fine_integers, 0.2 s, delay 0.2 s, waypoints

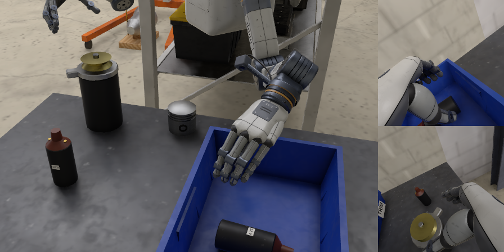R 460 -13 284, -20 78 -59, 98 18 -10, 96, tips 15 -12 123, 21 106 124, 4 106 125, -13 107 122, -28 104 102. L 357 566 155, 39 1 -92, -81 -47 -35, 71, tips 15 -4 125, 21 -90 126, 4 -90 125, -12 -91 122, -27 -89 109. Camera 709 1032 627, -41 -73 -55, -87 49 0
45978,-1295,28450,-15078,-17128,-6523,9600,1493,-1201,12307,2112,10563,12425,394,10631,12533,-1256,10666,12163,-2815,10434,10224,35687,56601,15459,-24688,14838,-4961,7118,1495,-390,12482,2109,-9005,12556,396,-9012,12538,-1231,-9085,12172,-2659,-8873,10922

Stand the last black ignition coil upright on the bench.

45980,-1288,28446,-15076,-17131,-6517,9600,1492,-1200,12307,2113,10562,12425,393,10631,12533,-1256,10665,12164,-2816,10434,10224,36511,60311,13867,-26193,14157,-6115,7063,1497,-375,12447,2108,-9058,12533,394,-9031,12539,-1235,-9067,12173,-2738,-9263,10812
